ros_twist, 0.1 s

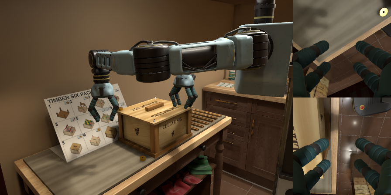R 334 44 242, 2 8 -100, -98 18 0, 36, tips 19 -26 131, 19 27 131, -19 27 131, -19 -27 131. L 549 314 241, -5 6 -100, -79 -61 0, 37, tips 19 27 131, 19 -26 131, -19 -26 131, -19 26 131. Base. Camera 16 906 533, 48 -83 -27, -87 -49 -3

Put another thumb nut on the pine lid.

right_twist: {linear: {x: 0.063, y: -0.121, z: -0.002}, angular: {x: 0.08, y: -0.04, z: 0.00}}
right_gripper: {position: 0.038}
right_thumb: {thumb_x: 0.000, thumb_y: -0.011, thumb_z: 0.000}
right_index: {index_x: 0.000, index_y: 0.000, index_z: 0.000}
right_middle: {middle_x: 0.000, middle_y: 0.000, middle_z: 0.000}
right_ring: {ring_x: 0.000, ring_y: 0.000, ring_z: 0.000}
left_twist: {linear: {x: -0.017, y: -0.028, z: -0.060}, angular: {x: -0.05, y: -0.08, z: 0.65}}
left_gripper: {position: 0.038}
left_thumb: {thumb_x: 0.000, thumb_y: 0.000, thumb_z: 0.000}
left_index: {index_x: 0.000, index_y: -0.011, index_z: -0.004}
left_middle: {middle_x: 0.000, middle_y: -0.011, middle_z: 0.000}
left_ring: {ring_x: 0.000, ring_y: 0.010, ring_z: 0.000}
cmd_vel: {linear: {x: 0.000, y: 0.000}, angular: {z: 0.00}}
